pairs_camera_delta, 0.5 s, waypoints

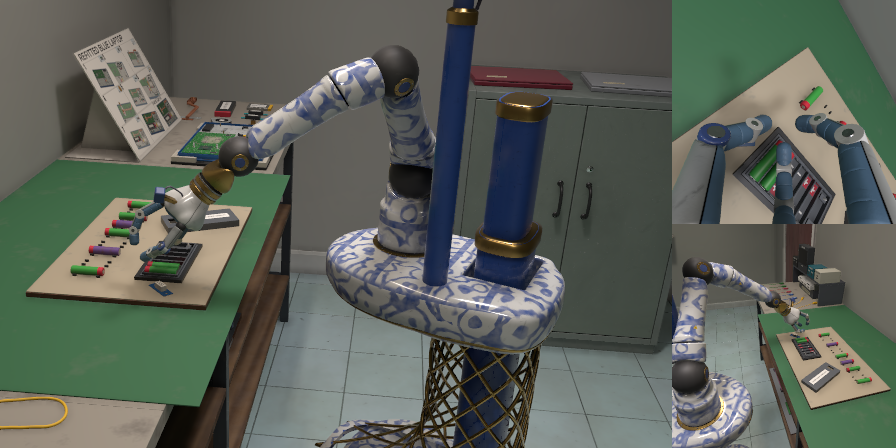R -360 45 1518, -72 67 16, -29 -50 81, 30, tips 0 -23 147, 20 11 146, -20 12 147. Base. Camera 712, 5 -93 -37

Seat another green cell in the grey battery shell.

position x=-101 y=+4 z=+22 rotation rx=+10.0 ry=+0.6 rz=-0.9 grip=+1 thumb thumb_x=+0 thumb_y=+0 thumb_z=+0 index index_x=+1 index_y=+0 index_z=+0 middle middle_x=-1 middle_y=+0 middle_z=+0 | base forward=+0 left=+0 turn_left=+0.0
